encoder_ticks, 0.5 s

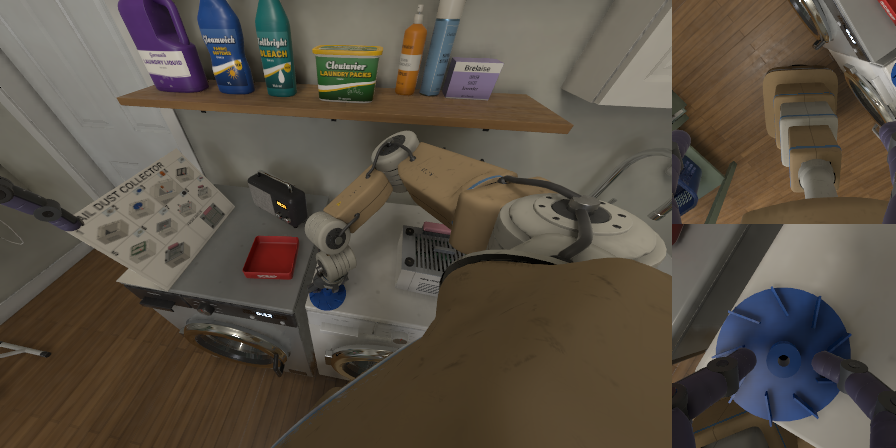R joints 79 36 -118 115 -66 -40 -77, 342 -292 39, 28 -13 -95, -42 -91 0, 38, tips 0 -27 146, 0 27 147. L joints 156 -10 -147 73 -32 80 -87, 398 95 486, 0 0 -100, 0 -100 0, 126, tips 0 75 146, 0 -74 147. Torso joints 624. Base. Head -45 44. Camera 74 -60 647, 51 -51 -70, -71 -71 0
2951,2460,706,3358,1300,1592,1166,38,0,-27,146,0,27,147,3822,1932,380,2878,1686,2956,1058,126,0,75,146,0,-74,147,624,0,0,2048,1537,2549

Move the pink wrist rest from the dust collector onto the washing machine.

3141,2520,747,3428,1229,1873,1171,38,0,-28,146,0,27,147,3821,1934,383,2884,1685,2949,1059,126,0,75,146,0,-74,147,627,0,0,2048,1537,2549
